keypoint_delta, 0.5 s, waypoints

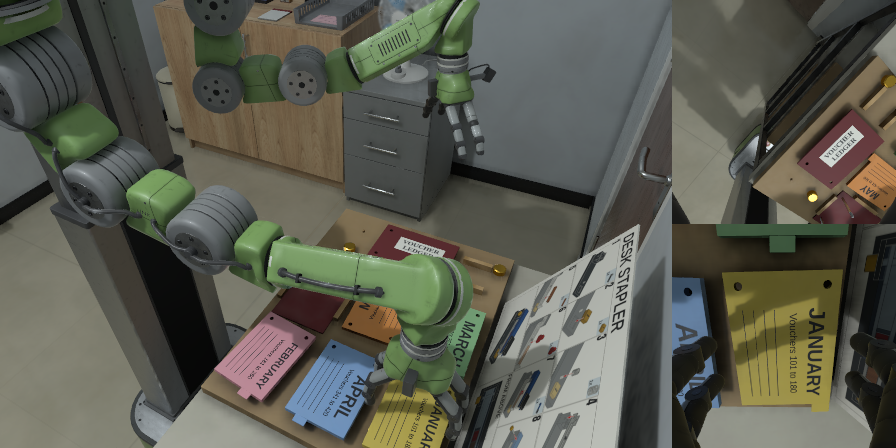R 99 683 390, 0 100 0, 90 0 -44, 109, tips 18 -63 146, 18 62 147, -18 62 147, -18 -62 147. L 232 546 926, 9 99 -6, 20 -8 -98, 126, tips 18 102 127, 18 -102 128, -18 -102 128, -18 102 128. Base. Camera 1619, -2 64 76, 100 3 0

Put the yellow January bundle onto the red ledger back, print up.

R500532500504500498496500502t500499501i500500500m500500500r500500500 L500500500t500500500i500500500m500500500r500500500 B500501500
